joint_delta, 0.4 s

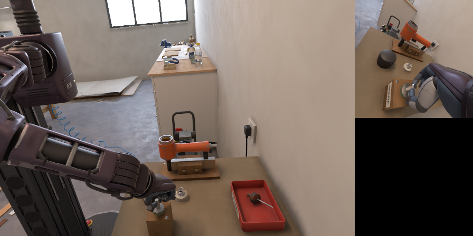R joints 82 86 -120 95 131 -28 -70, 380 -383 91, 0 0 -100, 71 71 0, 3, tips 15 26 90, 16 45 92, 5 37 59, -8 34 53, -17 33 48. Torso joints 721. Base. Camera 398 -809 524, 11 90 -41, 98 -15 -9

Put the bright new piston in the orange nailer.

R551551551552389418620497t502518491i504482487m500500496r500500498l500500497 B500500500
